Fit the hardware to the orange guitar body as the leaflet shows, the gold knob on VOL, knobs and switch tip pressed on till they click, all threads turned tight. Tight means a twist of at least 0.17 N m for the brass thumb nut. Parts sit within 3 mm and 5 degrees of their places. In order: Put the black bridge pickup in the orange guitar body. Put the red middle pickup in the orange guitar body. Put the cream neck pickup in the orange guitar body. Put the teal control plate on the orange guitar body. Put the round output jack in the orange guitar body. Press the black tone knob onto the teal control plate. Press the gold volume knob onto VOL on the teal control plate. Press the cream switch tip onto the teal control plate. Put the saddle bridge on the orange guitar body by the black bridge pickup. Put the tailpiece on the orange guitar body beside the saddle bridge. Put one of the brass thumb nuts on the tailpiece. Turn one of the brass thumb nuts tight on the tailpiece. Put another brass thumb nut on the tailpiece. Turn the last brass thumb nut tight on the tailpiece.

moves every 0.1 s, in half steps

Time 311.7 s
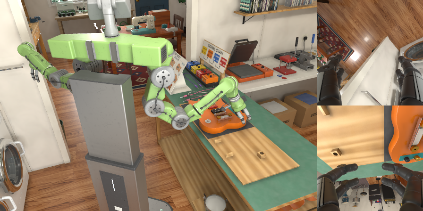C532 R611698532544589509484498599050t518467632i518533632m482533632r482467632e519681512 L286664650495584554453546425126t518574647i518426647m482426647r482574647e347646578

R498504485495494503500
R503504489
R503504493499500503500
hold
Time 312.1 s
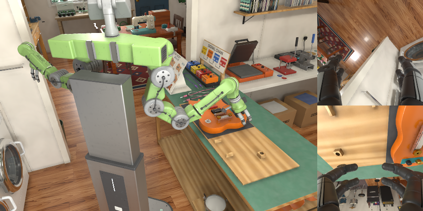C532 R611698530542590508481500598050t518467632i518533632m482533632r482467632e519680512 L287664650495584554453545425126t518574647i518426647m482426647r482574647e347646578

hold
hold
hold
R501500497
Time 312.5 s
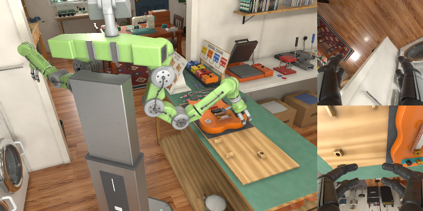C532 R611698530542590508481500598050t518467632i518533632m482533632r482467632e519680512 L286664650495584554453546425126t518574647i518426647m482426647r482574647e347646578

hold
hold
hold
hold
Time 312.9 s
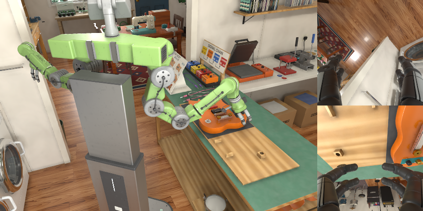C532 R611698530542590508481500598050t518467632i518533632m482533632r482467632e519680512 L286664650495584554453546425126t518574647i518426647m482426647r482574647e347646578

done
